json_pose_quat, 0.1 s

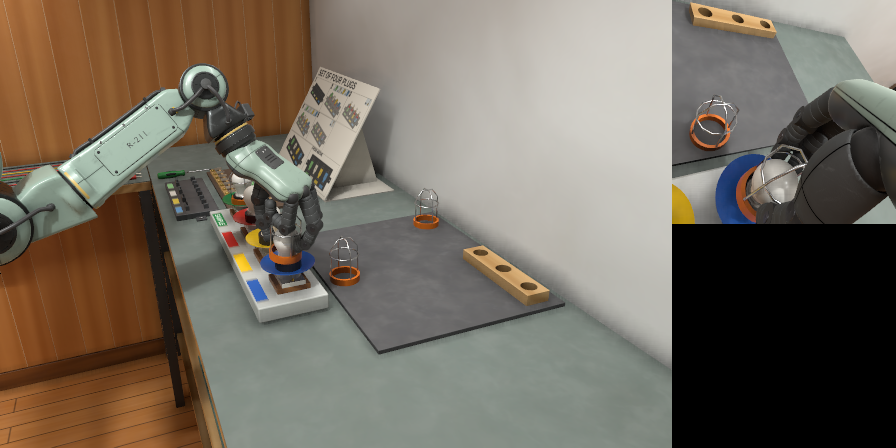R 479 103 123, -2 9 -100, 83 -55 -6, 40, tips 19 25 149, 30 85 150, 8 84 150, -13 50 71. Base. Camera 419 -762 512, 15 91 -39, 98 -17 -3
{"arm": {"position": [0.479, 0.103, 0.123], "rotation": [0.043, -0.882, -0.470, -0.014], "gripper": 0.040, "thumb": [0.019, 0.025, 0.149], "index": [0.030, 0.085, 0.150], "middle": [0.008, 0.084, 0.150], "ring": [-0.013, 0.050, 0.071]}, "base": [0.000, 0.000, 0.000]}

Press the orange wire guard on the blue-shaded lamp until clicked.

{"arm": {"position": [0.479, 0.103, 0.117], "rotation": [0.043, -0.882, -0.470, -0.015], "gripper": 0.038, "thumb": [0.020, 0.027, 0.148], "ring": [-0.013, 0.049, 0.077]}}
